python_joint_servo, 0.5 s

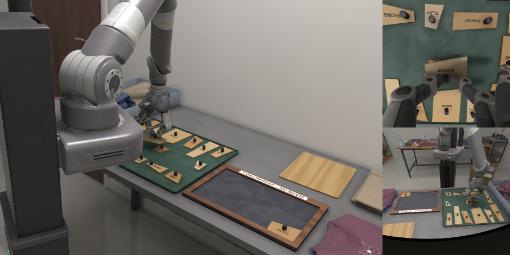R joints -34 49 16 103 -31 35 -58, 430 399 75, 0 2 -100, -38 93 2, 8, tips 0 -17 176, 30 106 171, 0 14 178, -30 104 173. Torso joints 857. Base. Camera -195 -849 713, 49 77 -40, 86 -51 8
arm.servo_j([-0.592, 0.853, 0.277, 1.796, -0.538, 0.617, -1.010])
arm.gripper.move(0.008)
arm.move_thumb(0.000, -0.017, 0.176)
arm.move_index(0.030, 0.106, 0.171)
arm.move_middle(0.000, 0.014, 0.178)
arm.move_ring(-0.030, 0.104, 0.173)
torso.move(0.857)
base.move(0.000, 0.000, 0.000)

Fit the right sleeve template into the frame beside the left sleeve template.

arm.servo_j([-0.354, 0.780, 0.279, 1.972, -0.553, 0.509, -1.146])
arm.gripper.move(0.000)
arm.move_thumb(0.000, -0.010, 0.173)
arm.move_index(0.030, 0.109, 0.170)
arm.move_middle(0.000, 0.002, 0.173)
arm.move_ring(-0.030, 0.109, 0.170)
